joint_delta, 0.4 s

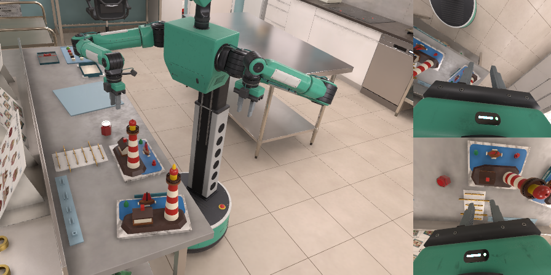R joints 82 33 -78 112 -94 98 -93, 517 -96 291, 1 1 -100, 17 99 1, 36. L joints 106 100 -78 135 -71 111 -143, 306 451 411, 0 -2 -100, 1 100 -2, 40. Torso joints 809. Base. Camera 1384 1017 1085, -68 -47 -56, -61 78 10

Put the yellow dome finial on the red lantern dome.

R458649499589478470440497 L500500500500499500499500 B500500500
